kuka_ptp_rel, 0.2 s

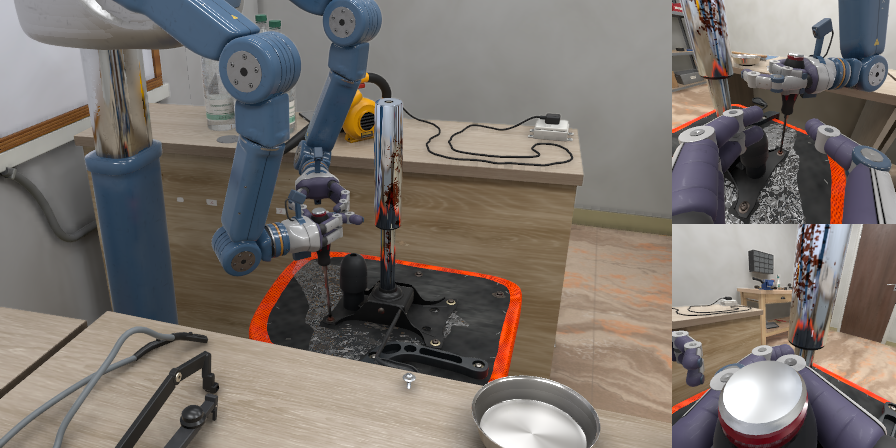R joints 67 7 83 127 -104 -107, 474 -102 837, 70 71 2, 71 -70 9, 0, tips 0 1 138, 12 -32 64, -12 -32 63. L joints 68 -9 90 126 -92 -110, 379 -40 812, 43 -89 -14, -90 -44 0, 42, tips 0 30 145, 12 -29 147, -12 -29 147. Torso joints 839. Camera 831 -1193 1364, -31 85 -42, 94 34 -2

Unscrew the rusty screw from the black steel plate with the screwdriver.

R: PTP_REL {A1 0.15, A2 0.63, A3 -0.70, A4 -2.88, A5 0.88, A6 0.26}
R: SET_thumb({thumb_x 0.0, thumb_y 0.7, thumb_z -1.0})
R: SET_middle({middle_x 0.0, middle_y -2.5, middle_z -1.0})
L: GRIP(42.6)
